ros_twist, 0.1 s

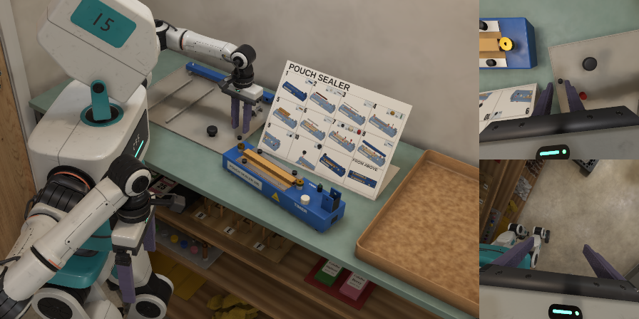R 260 -340 265, 0 0 -100, 0 -100 0, 128. L 330 478 58, 0 0 -100, -90 44 0, 31. Base. Camera 581 -1134 1250, -12 77 -63, 98 18 3

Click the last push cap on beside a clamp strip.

right_twist: {linear: {x: 0.000, y: 0.000, z: 0.000}, angular: {x: 0.00, y: 0.00, z: 0.00}}
right_gripper: {position: 0.128}
left_twist: {linear: {x: -0.007, y: 0.007, z: -0.054}, angular: {x: -0.01, y: 0.01, z: 0.03}}
left_gripper: {position: 0.031}
cmd_vel: {linear: {x: 0.000, y: 0.000}, angular: {z: 0.00}}
